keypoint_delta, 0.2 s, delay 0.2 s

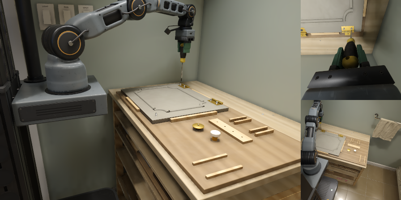R 178 134 1175, -1 100 -1, -52 0 85, 33. Base. Camera 362, 0 33 94, 100 -1 0

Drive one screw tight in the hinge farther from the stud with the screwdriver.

R500503499483501528517500474 B500500500
